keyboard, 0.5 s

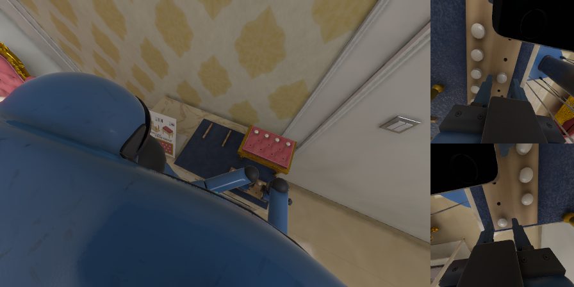R 274 877 143, 0 100 -1, 45 1 89, 42. L 156 877 200, 0 100 0, -44 0 -90, 42. Base. Camera 941, -1 87 49, 100 1 0

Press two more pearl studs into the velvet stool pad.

R> f17 L> f16 j1
